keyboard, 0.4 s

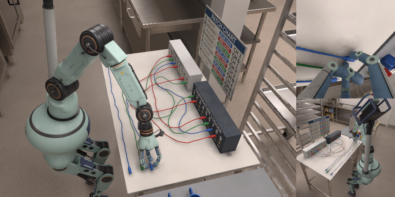R 14 1025 665, 11 90 -41, 23 -43 -87, 28, tips 0 28 102, 17 10 147, -17 9 147. Base. Camera 1037, 0 68 73, 100 0 0

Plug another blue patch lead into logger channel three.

> x26 index -18 -10 -11 middle 18 -10 -11
